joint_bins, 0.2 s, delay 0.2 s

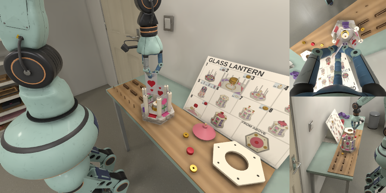R joints 21 3 125 4 45 -54, 326 -129 265, 0 0 -100, 86 50 0, 0, tips 0 -9 146, 5 4 146, -5 4 145. Torso joints 285. Base. Camera 28 -536 513, 44 69 -58, 81 -58 -7

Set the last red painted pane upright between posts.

127 132 128 127 126 130 51 128 128 128 128 128 128 128 128 128 128 128 128 128
